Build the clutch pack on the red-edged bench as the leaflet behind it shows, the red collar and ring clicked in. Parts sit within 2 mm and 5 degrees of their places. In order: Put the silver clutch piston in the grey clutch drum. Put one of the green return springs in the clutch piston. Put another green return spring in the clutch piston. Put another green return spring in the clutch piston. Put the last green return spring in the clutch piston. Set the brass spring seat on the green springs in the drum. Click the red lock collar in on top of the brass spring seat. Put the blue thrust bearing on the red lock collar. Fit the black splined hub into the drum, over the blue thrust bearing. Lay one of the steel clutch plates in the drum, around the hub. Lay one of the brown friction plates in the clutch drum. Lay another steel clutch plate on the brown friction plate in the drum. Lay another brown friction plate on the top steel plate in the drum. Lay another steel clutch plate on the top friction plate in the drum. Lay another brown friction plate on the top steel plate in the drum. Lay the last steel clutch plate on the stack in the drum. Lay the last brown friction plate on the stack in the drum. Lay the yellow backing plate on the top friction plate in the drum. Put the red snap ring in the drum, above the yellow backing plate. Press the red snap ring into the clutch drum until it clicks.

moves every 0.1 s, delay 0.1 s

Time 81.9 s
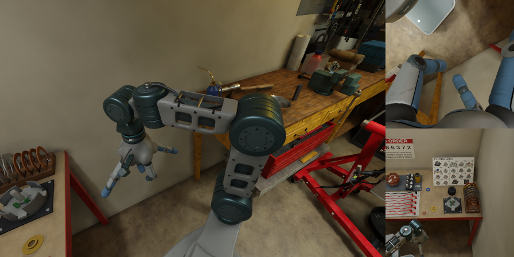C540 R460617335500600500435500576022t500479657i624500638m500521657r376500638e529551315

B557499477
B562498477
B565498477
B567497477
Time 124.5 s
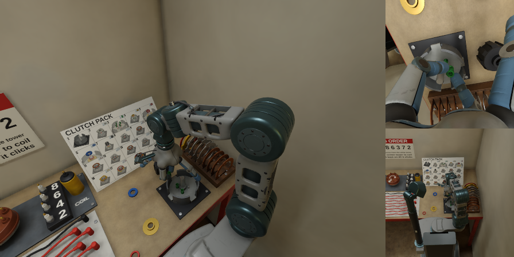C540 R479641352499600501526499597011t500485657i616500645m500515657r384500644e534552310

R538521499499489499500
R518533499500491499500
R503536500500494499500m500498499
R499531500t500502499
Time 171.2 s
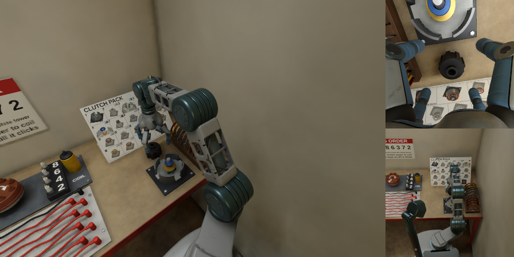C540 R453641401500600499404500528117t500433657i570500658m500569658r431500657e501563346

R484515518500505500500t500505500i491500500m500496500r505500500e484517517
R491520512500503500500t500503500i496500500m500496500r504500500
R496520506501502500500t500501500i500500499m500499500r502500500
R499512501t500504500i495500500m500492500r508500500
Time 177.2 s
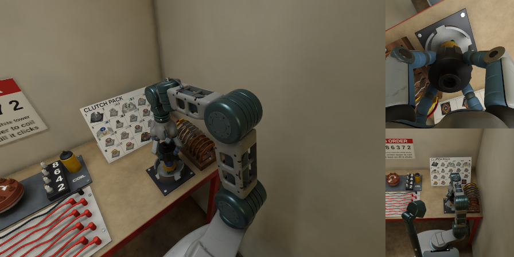C540 R472634377500600501413500549066t500457657i542500657m500543657r457500657e520554325

hold
hold
R500505500
R501512500501500500500
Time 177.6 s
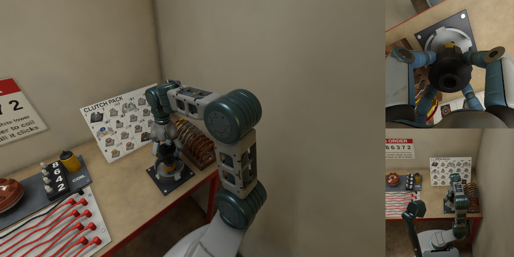C540 R472635377500600500413500549066t500457657i542500657m500543657r457500657e520554325

R501515500
R501515500
R500516500
R500517499
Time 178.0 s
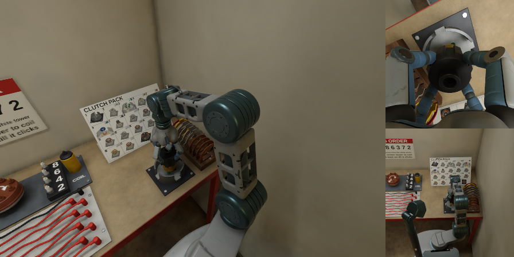C540 R472641377500600501413500549066t500457657i542500657m500543657r457500657e520555326

R500516499
R500516500
R500516500
R500515500
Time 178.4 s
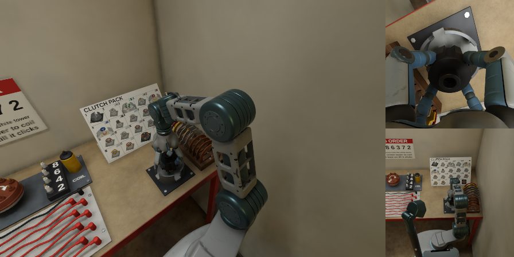C540 R472649377500600501413500549066t500457657i542500657m500543657r457500657e518555328

R500514499
R500511500
R500506500t500520494m499468488
Rm499468488
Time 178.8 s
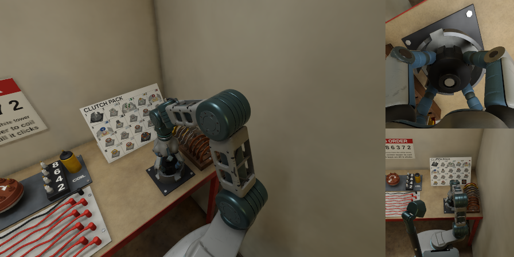C540 R472656377500600501413500549066t500457657i542500657m500543657r457500657e516557330

Rm499468488
Rm499468488
R500500499t500515496i477500493m499475492r524500493
Rt500505499i492500498m500491498r508500498
R500499500t500499500i501500500m500501500r499500500
Rt500497500i503500500m500503500r497500500
Rt500495500i505500500m500505500r495500500
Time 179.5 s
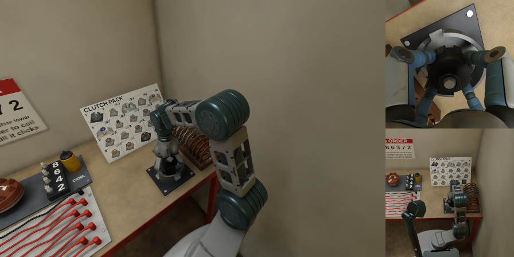C540 R472657377500600501413500549070t500455657i544500657m500544658r455500657e516557330

Rt500492500i509500500m500509500r492500500
hold
Ri505500500m500505500r496500500
R500498500t500499500
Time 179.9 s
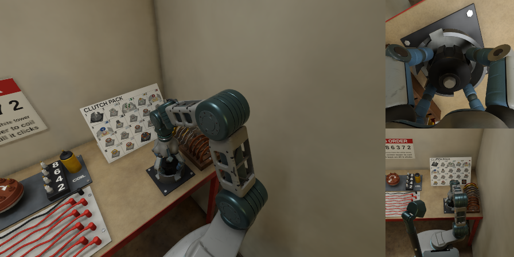C540 R472656377500600501413500549085t500448657i552500657m500552658r448500657e516557330

R500490500
R500481500
R500478500
R500481500
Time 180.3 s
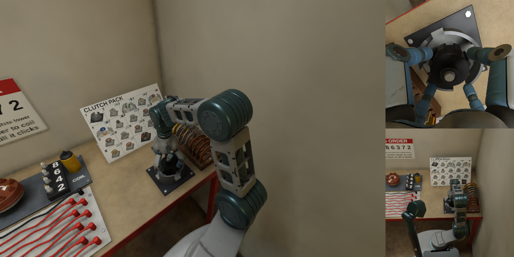C540 R472651377500600501413499549086t500447657i553500657m500553658r448500657e517556329

R500489500
hold
hold
hold
hold
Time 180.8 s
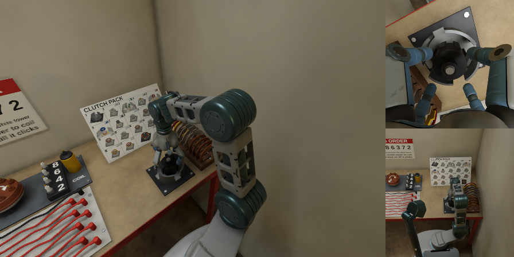C540 R472647377500600501413500549086t500447657i553500657m500553658r448500657e518555327

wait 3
Rt500498501i504500501m500502500r496500501
Rt500488503i519500502m500512502r481500502
Rt500477503i547500496m500526502r457500498
Rt500468501i557500487m500535500r445500490
Rt500471498i547500485m500531498r447500481
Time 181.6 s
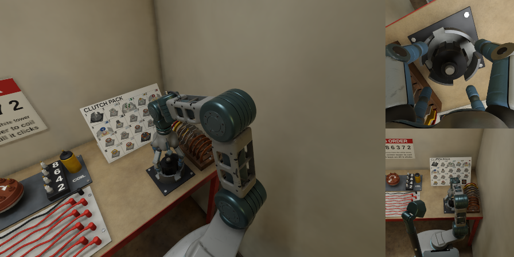C540 R472647377500600501413500549118t500431660i580500659m500568660r422500659e518555328

Rt500481497i531500484r468500484
Ri517500489r483500488
Ri511500492r491500492
hold
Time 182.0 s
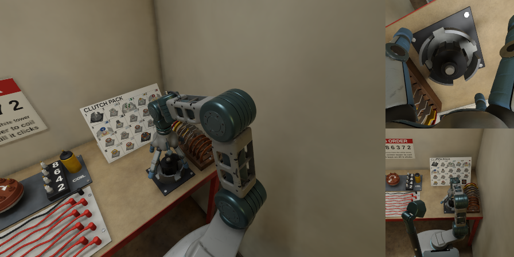C540 R472647377500600501413500549160t500407658i620500642m500593658r381500642e518555327

R502498501501501499500t500504500m500495500
R506492504502502498500
R510489507503503497500t500507501m500494501
R513489508504503497500t500506502i499500501m500490503r501500501
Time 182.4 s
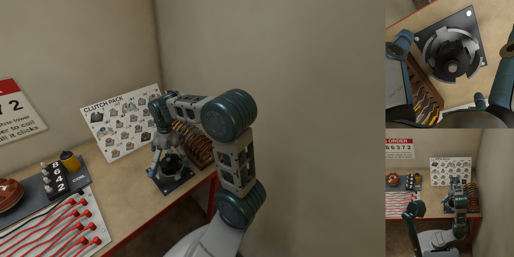C540 R474645378502600503414500551159t500411658i624500638m500589658r376500638e519555327

R514491508504503497500t500503500i500500499m500496500r499500500
R514492508504504496500t500509499m500491499
R514493510504504496500i501500499m500493498
R514494510505503496500t500509499m500492499
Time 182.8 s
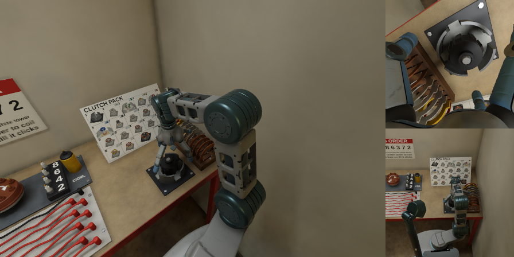C540 R480641382507599508417501555143t500419658i623500638m500581658r375500638e520554325

R514495510505503496500t500510499m500490499
R514495510505503496500t500511500m500489500
R513496511504504496500t500512500m500489500
R513496511504504496500t500512500m500488500
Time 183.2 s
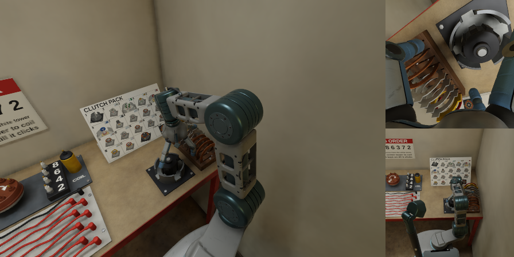C540 R486639386513598514419502559119t500431657i624500638m500570658r375500638e521553324

R512497511505504496500t500512500m500489500
R511497511505503496500t500512500m500489500
R510496511505503496500t500512500m500488500
R510496511504504496500t500510500m500488500
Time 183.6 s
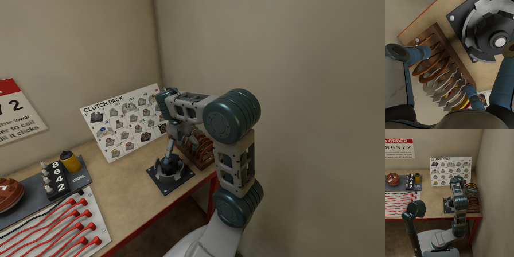C540 R492638391519596519423502563092t500446658i624500638m500557658r375500638e519553325

R510496512504504496500t500512500m500488500
R509496512505503495500t500505500m500488500
R508496512505503495500t500512500m500487500
R507495511505504496500t500505500m500488500
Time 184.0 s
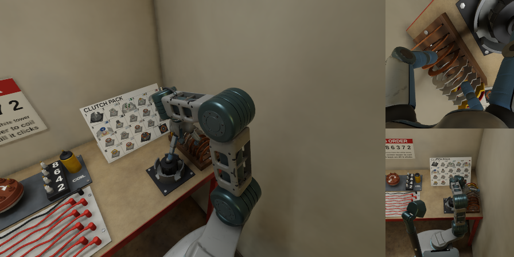C540 R496636396526594524426503567067t500457658i624500638m500543658r375500638e517554326

R507495512505504496500t500512500m500487500
R506495512504503496500t500504499i499500501m500494498r501500501e493506507
R505495512504503496500t500510497i495500504m500487495r503500503
R505494512505504496500t500505500i499500500m500495500r501500500
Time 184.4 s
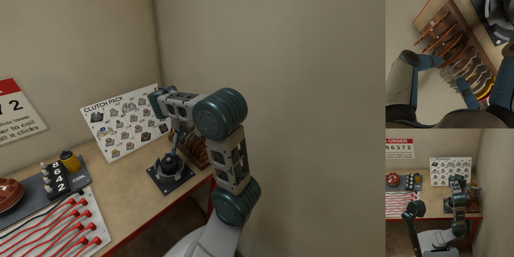C540 R499634401532590528430503571044t500468657i624500638m500531657r376500638e514555329

R504494512505504496500t500510501i501500499m500491501
R503494512504503496500t500506501m500497502
R504494512504503496500t500505498i500500501m500493497r501500500
R503494512505504496500t500504500i501500500m500497500r499500499
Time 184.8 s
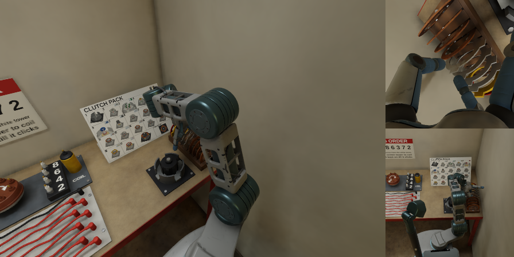C540 R501631406539587532434502575027t500477657i624500638m500523657r376500639e510557332

R501494511505504496500t500503501m500497501
R501494511505503496500m500500502
R500500509504502497500t500504500m500497501
R500510505502502498500t500503499m500497499
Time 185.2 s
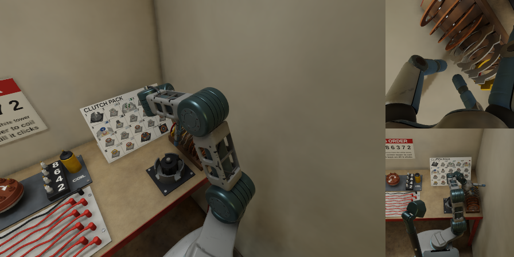C540 R502628411545582536438500578021t500480658i624500638m500520657r375500638e505558335

R500513502t500508496i497500502m500489495r504500504
R500508500t500501500i499500500m500498500r501500500
Rt500505498i498500502m500491496r502500502
Rt500510495i495500504m500484491r503500503
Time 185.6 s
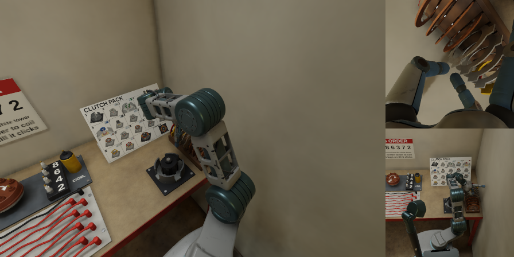C540 R502632412547581536439500579009t500485656i623500639m500514655r377500639e504559337

Rt500498501i501500499m500503502r499500499
R500504501501500500500t500501500i499500501m500498500r500500499
R499511503t500495503i502500498m500506504r498500498
R499515503501499500500t500496502i503500498m500506503r498500498
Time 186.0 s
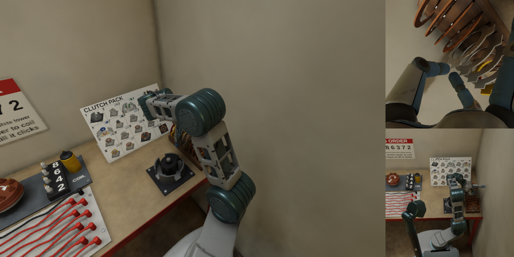C540 R502633412546581536439500579003t500488655i622500640m500510654r378500640e504559337

R499515502t500496502
R500510499501500501500
R500505499
hold
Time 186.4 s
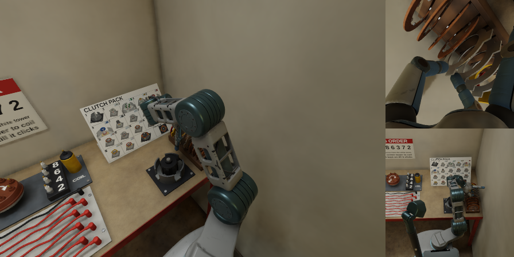C540 R502639413546580537438499579012t500484657i624500638m500515657r376500638e504560338

hold
Rt500504500m500496500
hold
Rt500505500
Rt500505500m500496500
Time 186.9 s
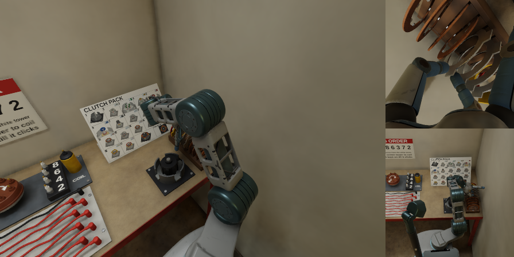C540 R502639413546581538438498579008t500487657i624500638m500514657r376500638e504560337

Rt500505500m500496500
Rt500505500m500496500
Rt500501500m500499500
Rt500513492i498500502m500480487r503500503
